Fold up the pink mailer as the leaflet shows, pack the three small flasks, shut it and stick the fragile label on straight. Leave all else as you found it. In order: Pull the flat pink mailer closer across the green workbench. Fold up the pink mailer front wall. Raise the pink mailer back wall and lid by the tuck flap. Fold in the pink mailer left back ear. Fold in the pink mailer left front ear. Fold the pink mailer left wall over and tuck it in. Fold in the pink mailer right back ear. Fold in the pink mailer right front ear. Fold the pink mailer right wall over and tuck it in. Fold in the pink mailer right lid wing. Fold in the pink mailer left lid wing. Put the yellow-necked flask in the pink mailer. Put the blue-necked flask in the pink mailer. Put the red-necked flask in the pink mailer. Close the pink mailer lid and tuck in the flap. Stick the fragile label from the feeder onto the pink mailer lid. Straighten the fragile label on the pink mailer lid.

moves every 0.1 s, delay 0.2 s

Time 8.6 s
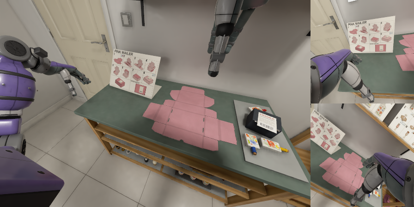C543 R528517302500600500538500592096t515488623i521606624m504606625r487607622e585499259 L418577359535593487497487401096t515512623i521394624m504394625r487393622e401573281 E522543

L595541536496511508500e568512536
L598525529500513510500e567502533
L597510524503514512500e564495529
L592499518505514513500e560489525
L582490514507513513500e553485520
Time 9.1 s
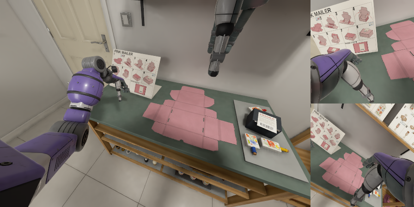C543 R528517302500600500538500592096t515488623i521606624m504606625r487607622e585499259 L464597375519595475480479404096t515512623i521394624m504394625r487393622e435577299 E522543

L570485510508512512500e546484515
L556483506508510511500e537485511
L542484503507508509500e528488507
L528488502505505506500
L514494501503503503500
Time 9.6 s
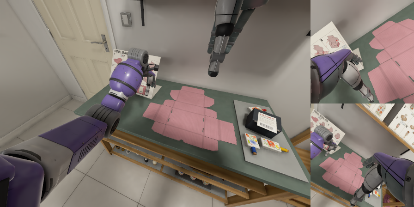C543 R528517302500600500538500592096t515488623i521606624m504606625r487607622e584499259 L496590380494599486466485407096t515512623i521394624m504394625r487393622e457569306 E522543

L504498501
hold
hold
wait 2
R500499504501499501500
R500498512501497503500e500510505
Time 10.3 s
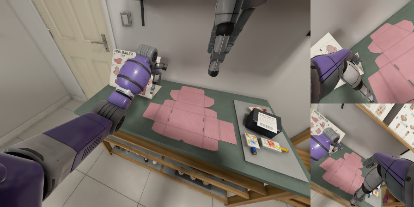C543 R528517302500600500538500592096t515488623i521606624m504606625r487607622e584499259 L500588380491599488464486408096t515512623i521394624m504394625r487393622e459568307 E522543

R502496522503495505500e501518508
R506495531504493507500e502527510
R512496540506493508500e502534511
R522500548507494508500e501542513
R533507554507496507500e501548510
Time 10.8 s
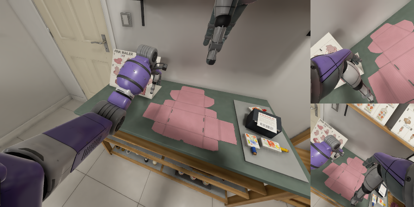C543 R530514314491599505530498596096t515488623i521606624m504606625r487607622e585509263 L500588380491599488464486408096t515512623i521394624m504394625r487393622e459568307 E522543

R547519557506499506500e498554509
R561535556504501503500e497560505
R573553550502504500500e497561500
R579570541498506497500e496560495
R581584528494507494500e494558491
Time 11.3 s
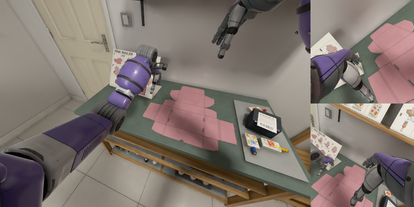C543 R555527341482598512528493596096t515488623i521606624m504606625r487607622e584536267 L500588380491599488464486408096t515512623i521394624m504394625r487393622e459568307 E522543

R576593513490506492500e492554489
R568596499488505492500e492549486
R556589489487503492500e493541486
R544576484488502493500e493533487
R530558484490501494500e494524490
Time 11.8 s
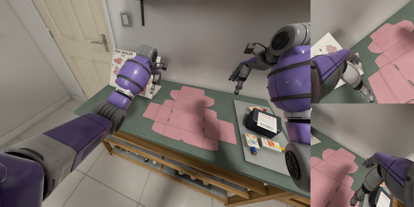C543 R591571346493600496536506593096t515488623i521606624m504606625r487607622e581561261 L500588380491599489464486408096t515512623i521394624m504394625r487393622e459568307 E522543

R518537488493500496500e496515493
R507516494
R502504499
hold
hold
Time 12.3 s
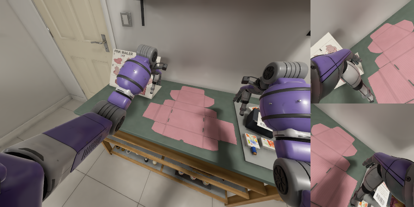C543 R600588340498599486537514592096t515488623i521606624m504606625r487607622e579567258 L500588380491599488464486408096t515512623i521394624m504394625r487393622e459568307 E522543

hold
E486504
E458512
E425522
E401529
E398530
E417525
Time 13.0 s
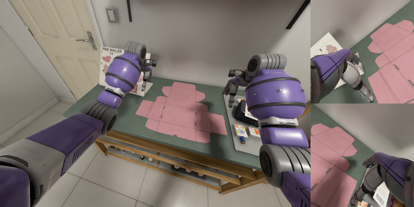C546 R578587358501599486520514597096t515488623i521606624m504606625r487607622e572566273 L472587379494599487481486403096t515512623i521394624m504394625r487393622e446567299 E511546

hold
hold
hold
hold
hold
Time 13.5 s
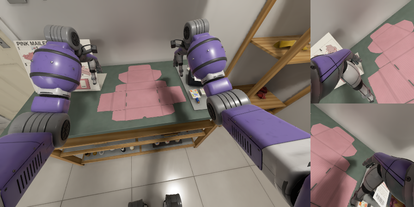C552 R530585379505599487486514598096t515488623i521606624m504606625r487607622e552564297 L423585363498599486515486402096t515512623i521394624m504394625r487393622e425564279 E492552

hold
hold
R500517500 L500517500
R500535500 L500536500
R500553499 L500553500
R500557500 L500556500
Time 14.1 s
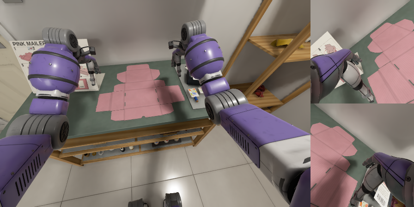C552 R529591379505599486486514598096t515488623i521606624m504606625r487607622e552567296 L422591363498599485515486402096t515512623i521394624m504394625r487393622e425567277 E491552

R500553500 L500552499
R500543500 L500544499
R500524500 L500525500
R501509499 L500509500
hold
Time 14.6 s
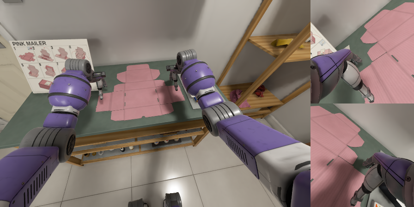C552 R529614379505599486486514598096t515488623i521606624m504606625r487607622e551573291 L422614363498599485515486402096t515512623i521394624m504394625r487393622e427574272 E491552

hold
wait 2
R500501501 L500501500
R500503501 L500503501
R499505501 L500505501
R500506500 L501506501
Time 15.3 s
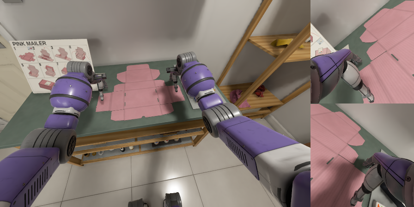C552 R529615379505599487486514598096t515488623i521606624m504606625r487607622e551574291 L422615363498599486515486402096t515512623i521394624m504394625r487393622e427575272 E491552

R500506500 L501506501
R500506501 L501506501
R500506501 L500506501
R500506501 L500506500
R500506500 L500506500
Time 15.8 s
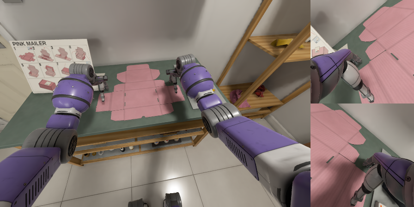C552 R529618379505599487486514598096t515488623i521606624m504606625r487607622e551574291 L423618363498599486515486402096t515512623i521394624m504394625r487393622e428575272 E491552

R500506501 L500506501
R500506501 L500506501
R500506501 L500505501
R500505500 L500505501
R501506500 L500506501
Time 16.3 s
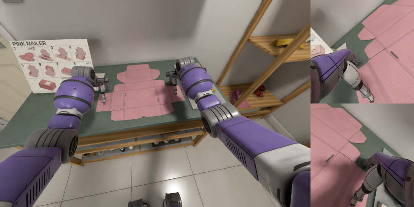C552 R529621380505599487486514598096t515488623i521606624m504606625r487607622e550574291 L423621364498599486515486402096t515512623i521394624m504394625r487393622e428575272 E491552

R501507500 L500506501
R501500500 L500500499
R500499499
Rm500501500 Lm500499500
L500500500
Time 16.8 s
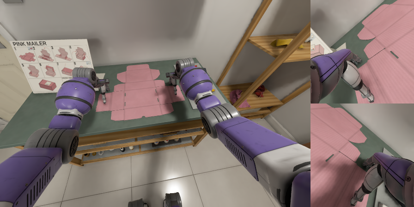C552 R529621380505599487486513598096t515488623i521606624m504606625r487607622e550574290 L423622364498599486515487402096t515512623i521394624m504394625r487393622e428575272 E491552

Lm500499500
hold
R501501498 L501500498
R502503495 L503501493
R504504488 L503502486
R504503480m500499501 L504502479m500501500
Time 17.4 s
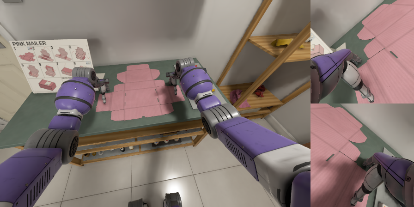C552 R530621379505599487486513598096t515488623i521606624m504608625r487607622e551575290 L423622363498599486515486402096t515512623i521394624m504393625r487393622e428576271 E491552

R505503473m500497501 L504501474
R506503470m500496501 L505501471499500499500
R506503469 L504501471
R505503469m499496501 L505502471
R505503470m499496501 L504502471m500502501
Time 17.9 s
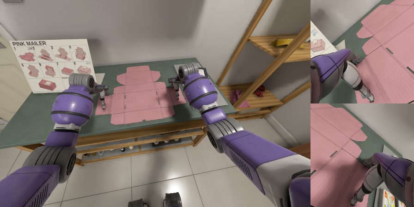C552 R532622367505599488486512598096t515488623i521607624m504608625r487607622e557585279 L425622350499599486515487402096t515512623i521394624m504393625r487393622e425585260 E491552

R505502469 L505502470
R506502469i500499500m500496501 L505501471
R505503469 L505501470
R505503470i500499500m501497501 L504502471i500501500
R505503469 L505502471m501502500
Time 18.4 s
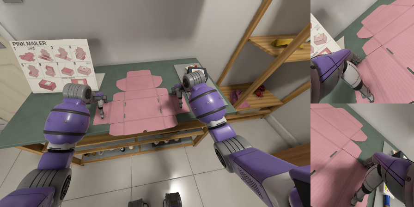C552 R534621352505599488486512598096t515488623i521606624m503606625r487607622e563592268 L427622335499599487515487402096t515512623i521394624m504393625r487393622e423592247 E491552

R505503469 L505502471
R505503469 L505501471
R505502475 L504501477
Rm500496501 L502501488
R501503496
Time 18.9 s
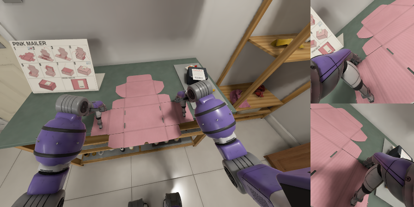C552 R536621337505599488486512598096t515488623i521605624m504607625r487607622e568596256 L430622321499599486515487402096t515512623i521395624m504394625r487393622e422596235 E491552

R500503499
Ri500501500 Lm500500501
R501497495499498500500 L502495501500502500500
R504486489500493501500 L505484503500506500500m499500501
R507483477503484503500 L515481506501514499500m499500500
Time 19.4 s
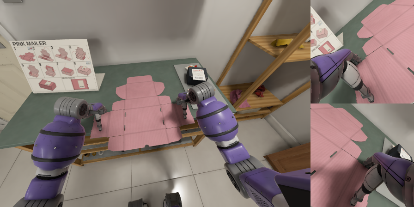C552 R536621336505599488485513598096t515488623i521606624m504605626r487607622e569596255 L430621320499599486514486402096t515512623i521395624m505394626r487393622e422596234 E491552

R511491462506475505500m500502499 L527488507502524498500
R511502449507468507500m500503499 L537498507502531497500
R511505445508466507500 L540501508503533497500
R509506443509466509500 L541502508503533497500
R505508443510468512500e535473436 L539502508503532497500
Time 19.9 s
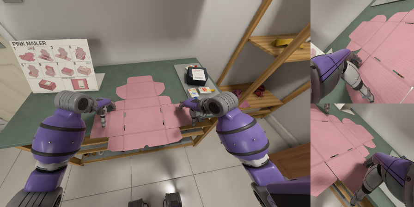C552 R540618316500600500444500583096t515488623i521606624m504606625r487607622e587592235 L444616324497599490473490404096t515512623i521395624m504394626r487393622e420593240 E491552

R499512442512472517500e522473433 L539502508503532497500
R492516443514478522500e507476434 L538502508503531497500
R487520445515483525500e492484439 L538502508503531497500
R485523448514487526500e475496449 L537501508502530497500
R479528453514489526500e461510462 L535503507502529497500
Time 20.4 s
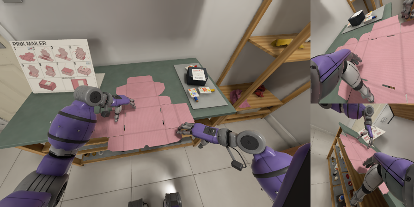C552 R537624288467593516419463546096t515488623i521606624m504606625r487607622e595580202 L463618328497600497425496434096t515512623i521395624m504394626r487393622e423590249 E491552

R469537465512492524500 L529508506502524497500
R459544481509495521500 L521516504502517498500
R451546495507498516500 L511521503501509499500
R451538506504499511500e462527525 L503520501
R457522516502499505500e481518527 L499513500
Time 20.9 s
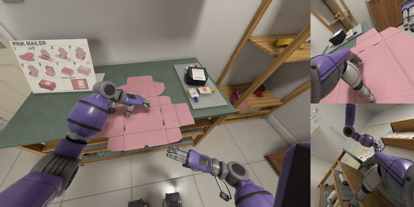C552 R519641274432568527437427525096t515488623i521606624m504606625r487607622e572591195 L477623330500600500406500465096t515512623i521395624m504394626r487393622e428588258 E491552

R470508520e494511522 Lm500499500
R485502514e499505511
hold
Lm499499501
L499510498
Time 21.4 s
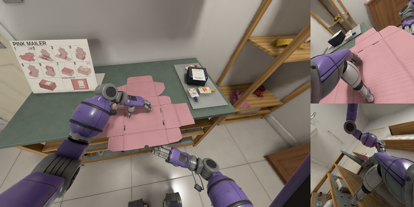C552 R505647281429564528440424523096t515488623i521606624m504606625r487607622e567597205 L477624331502600502406503466096t515513623i521395624m505394624r487393622e429588257 E491552

Lm499499502
Lt500499500
Lm499498502
Lt501498501
R500500502
hold
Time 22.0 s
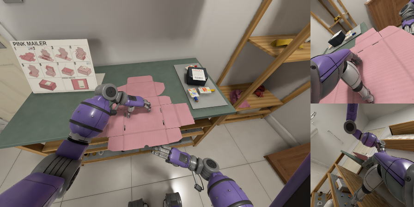C552 R505647281429565528440424523096t515488623i521606624m504606625r487607622e567597204 L477624331503600502406503466096t515513623i521395624m504394625r487393622e429589257 E491552

hold
R500488500 Lm499497501
R499475499499500498500
R499467500498500495500
R498466502497500492500
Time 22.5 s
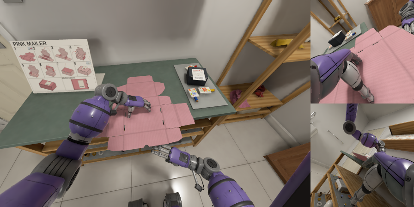C552 R505642281430566528439425524096t515488623i521606624m504606625r487606622e569595202 L477623331503600502406503466096t515513623i521395624m504394625r487393622e428589257 E491552

R496465505496500489500
R493466509494500486500r499503499 Lt501498501
R494466514494500484500
R496468519494500483500r499504498
R497472524493500482500r499505498 Lm499497500
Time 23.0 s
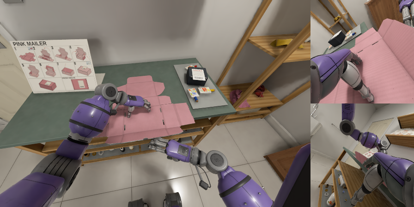C552 R504626283446581521424442529096t515488623i521606624m504606625r488604622e583590205 L477623331503600502406503466096t515512623i521395624m504394626r487393622e428588257 E491552

R497476528492500481500 Lm499496500
R497482532492501482500r498506498e483517552
R497490533493501483500e479515554
R495498535493501484500
R495506535494501485500r497505499
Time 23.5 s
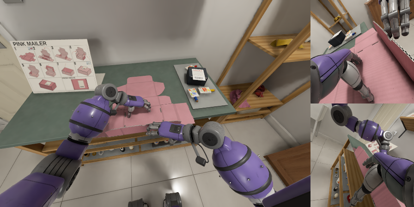C552 R503615296474596510410472535096t515488623i521606624m504606625r489606621e581596229 L477623331502600502406503466096t515512623i521395624m504393625r487393622e428589257 E491552

R495514530494501486500r496505499
R496520525495500487500
R498519516496500491500 Lt502499500
R500516509496501494500r491505500 Lm502498501
Lt505499500m503500501
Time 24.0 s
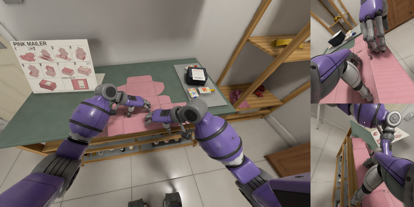C552 R502618309493600505407491535096t515488623i521606624m505607625r493607620e573597248 L477624332502600502406503465096t513512623i521395624m501391625r487393622e428589258 E491552

Rm498500500r489505500 Lm503501501
Rr488505500 Lm503501501
R503509498496502499500r487506500 Lt505498501m503502501
R506498486498502505500r486506500 Lt505497501m504502501
R516486478500501509500 Lt505496501m504503501
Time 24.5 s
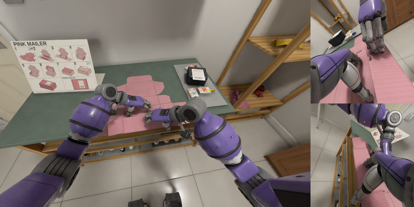C552 R502618308491599506407490535096t515488623i521606624m505606625r492607621e574597246 L477624332502600502406503465096t514512622i521395624m503391625r487393622e428589258 E491552

R530475473502501511500r493500500e532489461 Lt505495501
R542472482500501509500r497500500e537482468 Lt504495501m502504502
R549471499496503504500r500499500e535479489 Lt503496501m502505502
R545476523491505499500r505496501 L499505492498497501500m502506502
R537482544485509497500r507496501 L497495482498492501500m502506502
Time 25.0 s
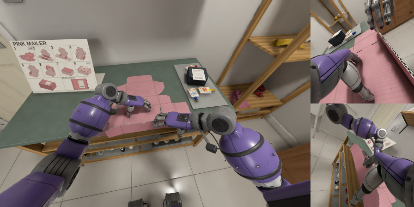C552 R517606299476597509411475537096t515488623i521606624m504606625r479611621e590591232 L477624332502600502406502465096t516511623i521395624m504391625r487393622e428588258 E491552

R528488557481512497500r506497500 L495491471498485501500m502507502
R522489561480513498500r504499500 L495494462499477501500t499501500m500503500
R517488562480515500500 L496504464499478501500t497503500m498498499
R509487563481517504500 L498515478499487500500
R499487563482519508500e472489549 L500516492503495501500t498502500
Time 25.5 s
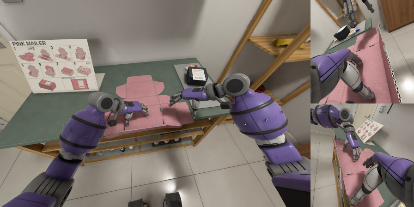C552 R531598325478596483420492560096t515488623i521606624m504606625r487607622e591583259 L475622317500600501419501441096t517510623i521395624m505396626r487393622e424595241 E491552

R489486562484522513500e467491542 L500510496510499502500
R482486559486523516500 L500507495514500504500m499498500
R478486558487524517500 L499506495517500504500e500506469
R477488555487524517500 L499506495518501503500e500506467
R476487557487525517500 L499506495519501503500
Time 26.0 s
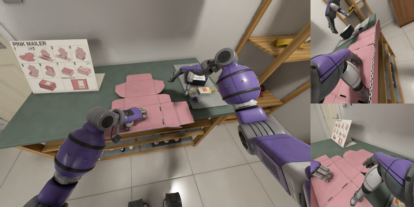C552 R526590355449580470448499586096t515488623i521606624m504606625r488607622e575577281 L475623315497598519422510438096t514513623i521395624m504394625r487393622e424598230 E491552

R478489551488523516500 L499506496519501503500
R480490544490520514500 L499507496519500503500t501499500
R486494530493514510500 L499507496519500503500
R493498515 L499507497519501503500m500500501
R497502505500503501500 L499508498519501502500t502499501
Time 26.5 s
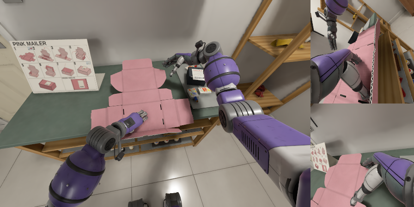C552 R515582379421557479480509598096t515488623i521606624m504606625r488607622e562569293 L475623314492586550421525444096t514513623i521395624m504393625r487393622e425599213 E491552

R499502501 L499508498519501503500
R489502502 L498508499515500502500
R470502504 L498507501508501501500t502498500m500501500
R455501505
R453501506 Lt503498500
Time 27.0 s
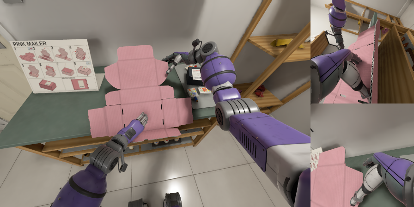C552 R509582381420556481483509598096t515488623i521606624m504606625r488607622e558569294 L475623312489570571420536452096t514513623i521395624m504393625r487393622e427599202 E491552

R465490497
R485473481501500500500 Lt503497501m500503501
R501464471502499500500 L498506505495500499500t503496501
R506469472502498500500 L498505507486500497500t503495501
R506478472502497500500 L498504509478501496500m501504501
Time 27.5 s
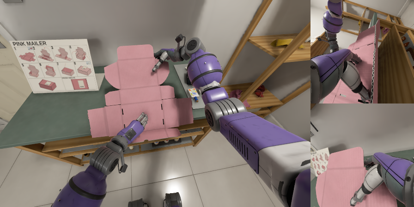C552 R496573375420557482482507598096t515488623i521606624m504606625r488607622e555572292 L475623312489571569420535451096t514512622i521395624m503392625r487393622e427599203 E491552

R507483465503496501500 L498505510473501495500t504496501m501505501
R510489457504495501500 L498506510470501495500t504496501
R511497454504494499500i501499500 L497507509469500495500e499498549
R512502451505492498500 L497509509469500496500m500505502e504497547
R512503447506491498500i501499501 L498511507471500496500t502496501m500505502
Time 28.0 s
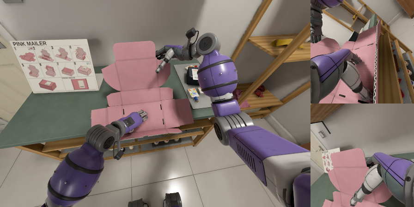C552 R500566356421559481477501597096t515488623i521607624m504606625r488607622e563580283 L475623314496594533421518441096t516511623i521395624m504392624r487393622e423598223 E491552

R512502449506491498500 L499512505477500497500
R510502456505492498500 L499511502485500499500m500505502
R507501469503493498500i500498501 L499511500491500500500t501496501
R503500485 Lm500505502
hold
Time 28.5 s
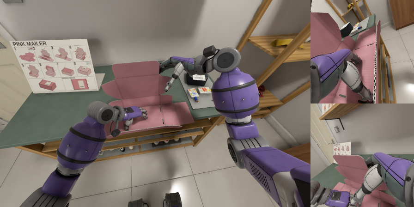C552 R505567332427564477464493593096t515488623i521606624m504606625r488607622e573588269 L475623316501600502422502438096t517511623i521395624m504393625r487393622e425596238 E491552

Lm501505502
Lt500496501
R500501501 Lm501506502
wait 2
R508512511506492501500t500502501m500498500r500497500 Lt499496501
R517524521512484503500t500505501m500495500r500495500 Lm500506502
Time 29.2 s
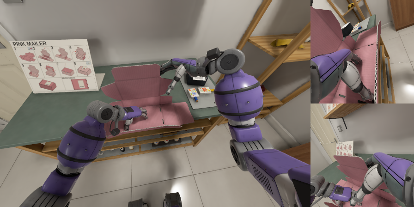C552 R506567331427564475463493593096t515488623i521605624m504606625r488607622e573588269 L475623316502600502422503437096t516511623i521395624m504393625r487393622e425596238 E491552

R522533527516479504500m500495500r500495500
R521536526516478504500m501500500r500495500
R515542523514479504500t500508503i500495502m500499501
R509547519511480504500t500507502 Lt499496501m501506502
R501550513507484504500t500507502i500495502m500497500r500499500
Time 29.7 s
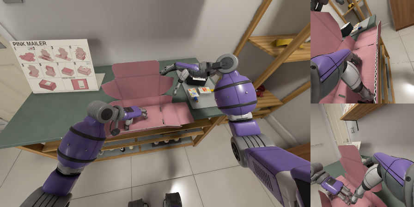C552 R514580341432566468438472574096t515492624i521605624m504603625r488600622e572585274 L475623316502600502422503437096t516511623i521395624m504393625r487393622e425596238 E491552

R495550508505490503500t500505501i500497501r500499500
R491550503503495501500t500504501i500496501
R489546500t500504500i500496501m500499500r500499500
R490539497t500504500i500496501m500498500 Lt499497500
R491530493500502499500t500505500i500495501r500499500
